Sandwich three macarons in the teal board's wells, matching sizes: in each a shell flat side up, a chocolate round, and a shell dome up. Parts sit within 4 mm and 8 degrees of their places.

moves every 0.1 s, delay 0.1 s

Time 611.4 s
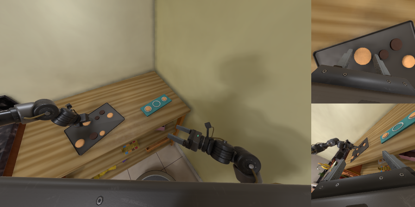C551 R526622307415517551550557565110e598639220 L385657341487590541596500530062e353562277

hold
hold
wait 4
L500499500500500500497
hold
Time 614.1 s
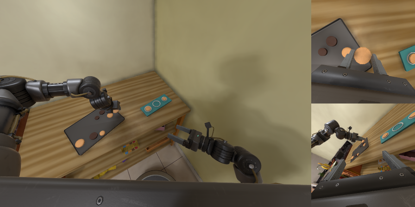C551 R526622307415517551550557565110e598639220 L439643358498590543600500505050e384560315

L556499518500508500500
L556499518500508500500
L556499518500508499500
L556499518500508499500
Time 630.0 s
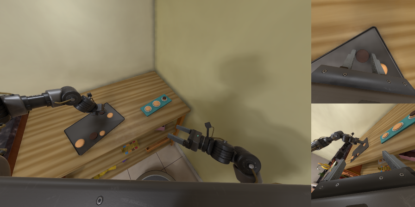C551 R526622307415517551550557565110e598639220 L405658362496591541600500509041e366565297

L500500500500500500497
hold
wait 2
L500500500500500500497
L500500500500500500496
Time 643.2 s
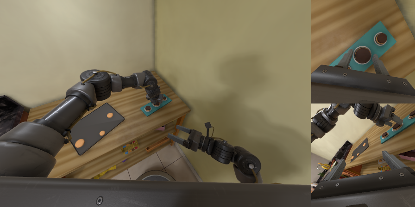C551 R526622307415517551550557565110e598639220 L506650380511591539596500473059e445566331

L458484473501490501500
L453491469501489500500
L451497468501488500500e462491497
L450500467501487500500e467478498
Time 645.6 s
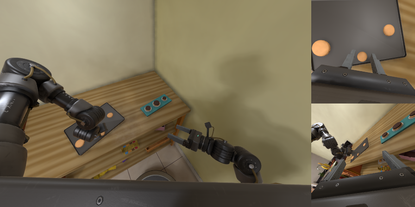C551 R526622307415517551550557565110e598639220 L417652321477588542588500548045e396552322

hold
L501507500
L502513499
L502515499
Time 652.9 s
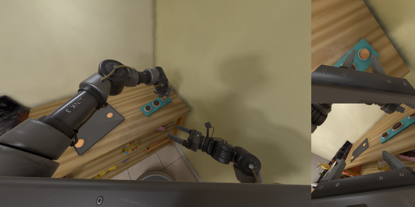C551 R526622307415517551550557565110e598639220 L519645391515588546595500469045e464557328

L446493480498496500500
L444499479498496500500
L444500479498495500500
L444502478498495500500
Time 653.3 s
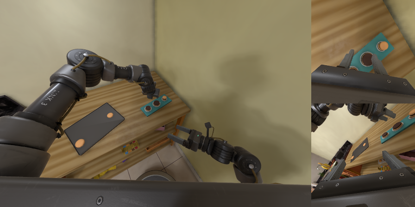C551 R526622307415517551550557565110e598639220 L498641384512588545597500475053e443550332

L444502479498495500500
L444502479498495501500
L444502479498495501500
L444502479498495501500
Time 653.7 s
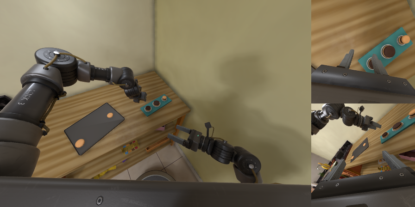C551 R526622307415517551550557565110e599639220 L476642376509589544598499481053e422548331

L445502479498496500500
L445502479498496500500
L445502479499495500500e454495479
L444502479499495501500
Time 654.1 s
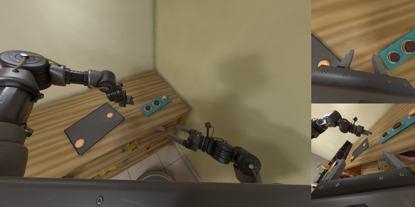C551 R526622307415517551550557565110e598639220 L454643368506590542599499487053e401547325

L445502479498495501500
L446504480498495500500
L450508481498496500500
L459515484499497500500
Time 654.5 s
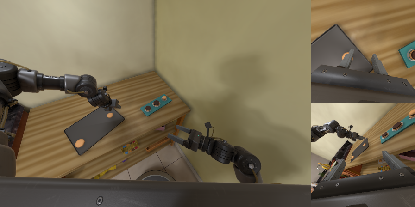C551 R526622307415517551550557565110e598639220 L430644359503591541600499495053e379547312

L471519489499498500500
L484519494e489517490
Re500500500 L494515499500499501500e496516496
L500510500
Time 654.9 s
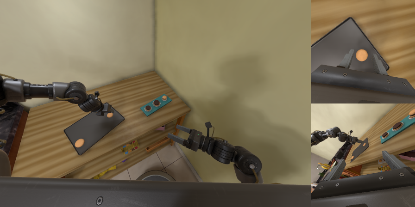C551 R526620307415517551550557565110e599638221 L422649356502592540600499497053e374549307

hold
hold
hold
hold
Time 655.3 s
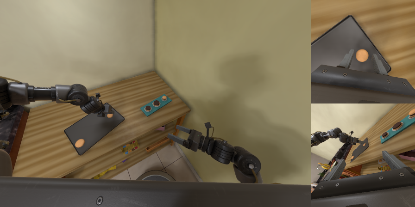C551 R526622307415517551550557565110e599639220 L422653356501592540600500497053e374554307

L500500500
L500501500
L500506499
L500512500
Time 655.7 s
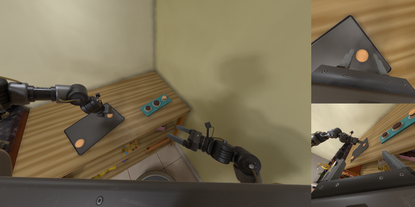C551 R526622307415517551550557565110e598639220 L422653356501592540600500497053e373554306

L500513500
L501511500
L500506500
L500502500
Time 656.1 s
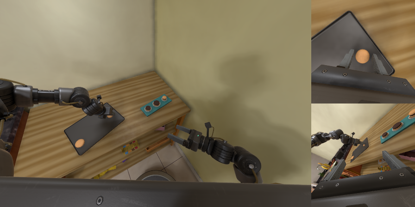C551 R526622307415517551550557565110e599639220 L422658356501592540600500497053e374557307

hold
L500500499500500500491
L500500500
hold
hold
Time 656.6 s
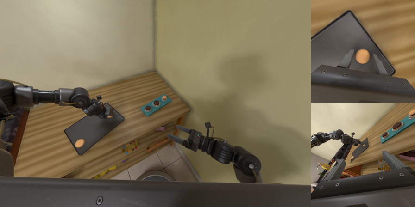C551 R526622307415517551550557565110e598639220 L422658356501592540600500497049e374557307

hold
hold
L500500500500500500497
hold
hold
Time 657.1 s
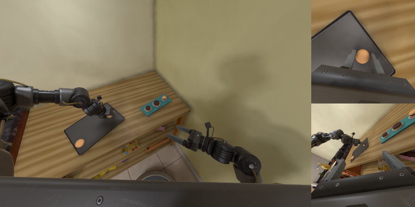C551 R526622307415517551550557565110e598639220 L422658356501592540600500497042e374557307

hold
L501491500
L502481500
L510469502500501499500
L522463504500502499500
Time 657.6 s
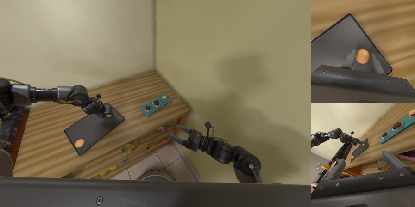C551 R526622307415517551550557565110e599639220 L422653356501592540600500497042e374555307

L538467508500503500500e526476522
L551477510500504501500e539483531
L558488511499505501500e547491535
L560494512499504500500e549498531
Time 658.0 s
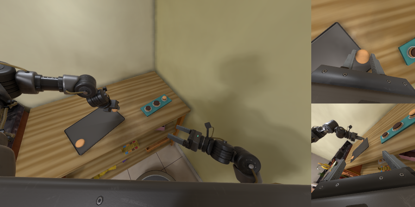C551 R526622307415517551550557565110e598639220 L438642359503591540600500492042e382548314

L558498511500504500500e551500529
L559497511501504500500e553500526
L560497511500504500500e554499522
L560498511500504500500e554500518
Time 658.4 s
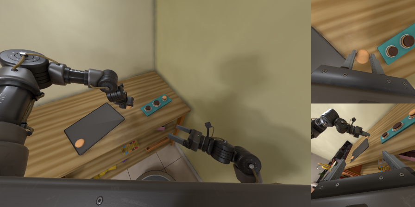C551 R526622307415517551550557565110e599639220 L462640363505592540599500487042e402546325

L558501511500505500500
L555504510500504500500
L545510508500503499500
L533516506501503499500
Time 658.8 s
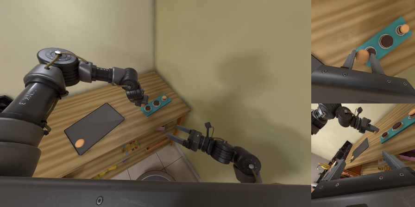C551 R526622307415517551550557565110e598639220 L484641367507592539598500481042e423548331

L517519503
L506516502
L501510500500500500500
hold
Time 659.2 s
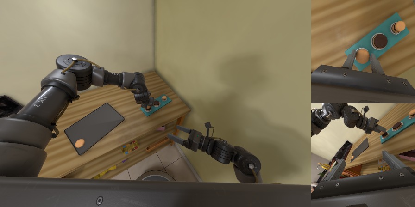C551 R526622307415517551550557565110e598639220 L491648368509592539598500479042e432554332

L499500500
hold
hold
hold
L500504500
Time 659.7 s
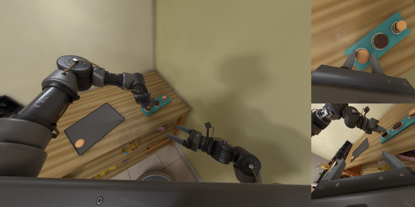C551 R526622307415517551550557565110e598639220 L491648369509592539598500479042e432555332

L500508499
L500509499
L500506500500500500513
hold
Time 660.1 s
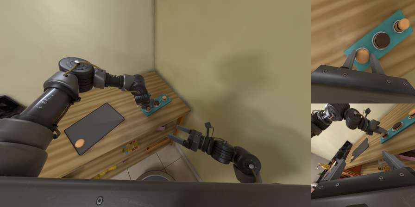C551 R526622307415517551550557565110e598639220 L491651368508592539598500479042e432556332

hold
hold
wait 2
L499490499
L496481497
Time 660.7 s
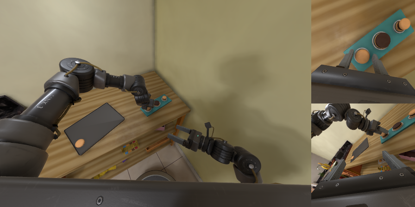C551 R526622307415517551550557565110e598639220 L491651368508592539598500479055e432556332

L483475490
L469478480500501500507e466480497
L457484473500502500500e454483491
L451493470500503500500e450489490
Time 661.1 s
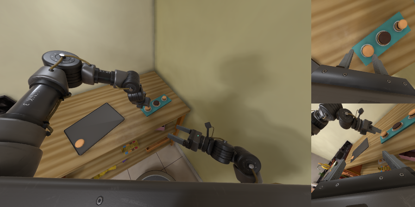C551 R526622307415517551550557565110e598639220 L480642362509591539597500478058e420548331

L449499469500503500500
L450501469500503500500
L451501468499503500500
L451501468499503500500
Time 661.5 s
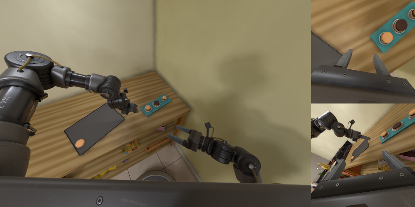C551 R526622307415517551550557565110e598639220 L463642351511591539597500474062e404548326

L450502469500503500500
L450502469500503500500e445502463
L451502469500503500500
L451501469
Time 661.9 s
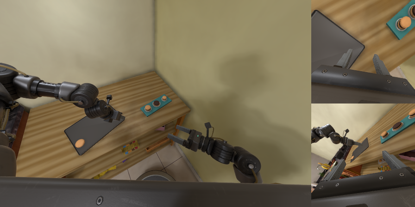C551 R526622307415517551550557565110e598639220 L443642339512591539595500470062e382549314

L451501468500502500500
L451501468499503500500
L450501468499503500500
L451502469500503500500
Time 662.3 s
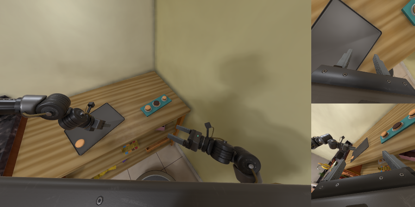C551 R526622307415517551550557565110e598639220 L423643327514592538594499467062e360551291

L451502469500503500500
L451502469500503500500
L452504470500503500500
L455508472500503500500
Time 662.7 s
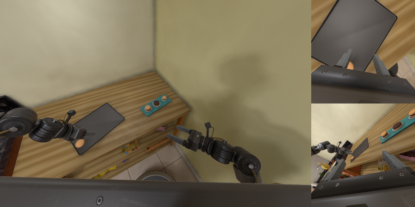C551 R526622307415517551550557565110e598639220 L404643315516591537593499463062e347553261

L463514477
L473518484500501501500
L486519491500501501500
L495516497
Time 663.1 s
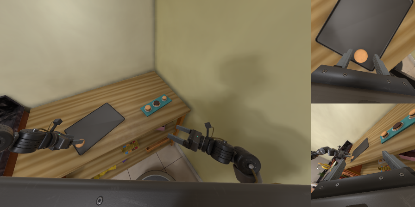C551 R526622307415517551550557565110e598639220 L390649307516591537592500461062e344554240

L500510500
L500504500
hold
hold
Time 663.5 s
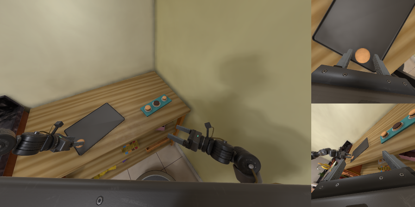C551 R526622307415517551550557565110e598639220 L390653306516592537592500460062e344554241

L501506500
L501512500
L501514500
L500511500
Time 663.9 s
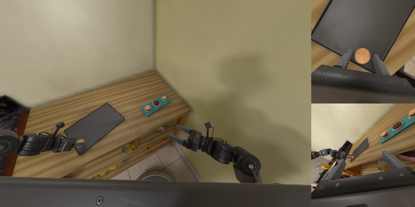C551 R526622307415517551550557565110e598639220 L390656306516592537592500460062e344554242

L500506500
hold
hold
L500500500500500500491
L500500500
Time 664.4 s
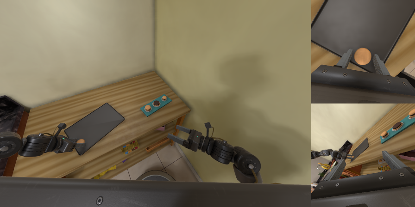C551 R526622307415517551550557565110e598639220 L390658306516591537592500460062e344555244

hold
hold
hold
hold
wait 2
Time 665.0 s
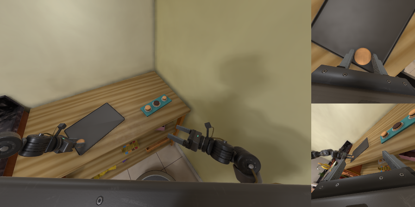C551 R526622307415517551550557565110e598639220 L390658306516591537592500460053e344555244

L500500500500500500497
hold
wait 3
L500491500
L502482501
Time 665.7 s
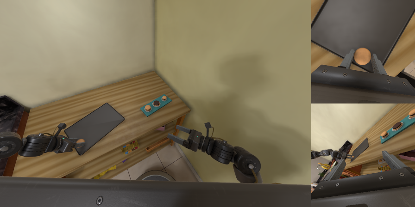C551 R526622307415517551550557565110e598639220 L390658306516591537592500460050e344555244

L509469505
L518464511500499500500
L530468520
L541479528500498500500
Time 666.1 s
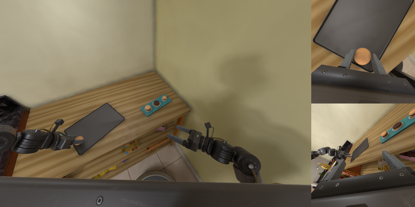C551 R526622307415517551550557565110e598639220 L393648308516591537592500461050e344554242

L549489533
L550495534500498500500
L551498533
L550498532500498500500
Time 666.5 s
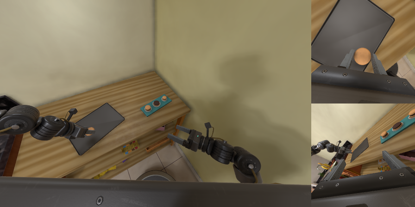C551 R526622307415517551550557565110e598639220 L411642319515591538593500463050e348554266

L550498532
L550498533500498500500
L550499533e549496562
L550499532500498500500e552494556
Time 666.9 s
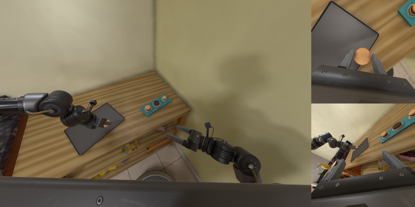C551 R526622307415517551550557565110e598639220 L431641332515591538594500465050e363555295

L549498532e552494548
L550498532500498500500e554495543
L549498532
L550499532500498500500
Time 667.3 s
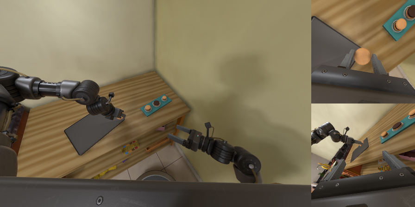C551 R526622307415517551550557565110e598639220 L450641345514592538594500467050e384552315

L550498532
L550498532501498500500
L549498532
L549498532
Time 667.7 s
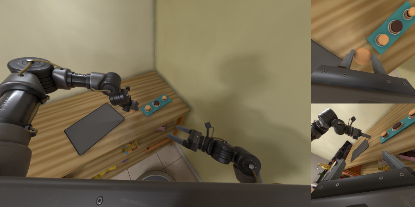C551 R526622307415517551550557565110e598639220 L470640357512592538595500469050e405552326

L549499532500499500500
L549499532500498500500e555501510
L549501531e556500507
L546504530501498500500
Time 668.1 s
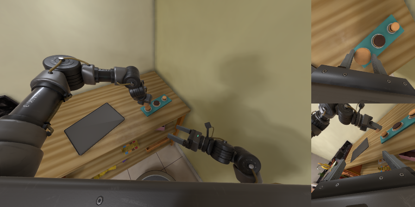C551 R526622307415517551550557565110e598639220 L490640370512592538596500471050e427553332

L538511525
L527517518
L513519510
L504516504
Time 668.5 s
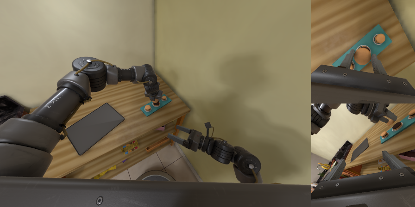C551 R526622307415517551550557565110e598639220 L506644380511592538596500473050e446557332

L499510501
L499504500
hold
hold
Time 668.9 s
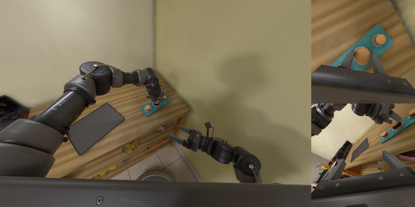C551 R526622307415517551550557565110e598639220 L507648381511591539596500473050e448560331

hold
L500504500
L500508499
L500509499
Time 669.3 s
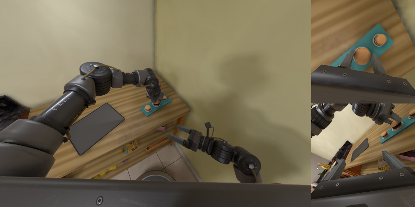C551 R526622307415517551550557565110e598639220 L507650381511591539596500473050e448561331

L500506500500500500513
hold
hold
hold
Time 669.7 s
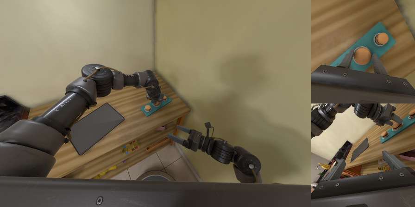C551 R526622307415517551550557565110e598639220 L507651381511591539596500473063e448562331

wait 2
L500491500
L499480499
L499466496
L497458491500499500540
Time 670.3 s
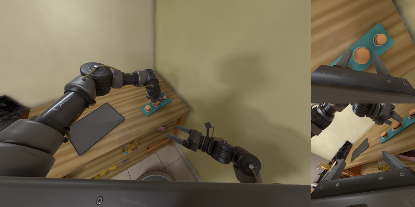C551 R526622307415517551550557565110e598639220 L507648381511591539596500473063e448560331

L495452484500500500540
L494453478500500500540
L493458474500500500538
L493466475
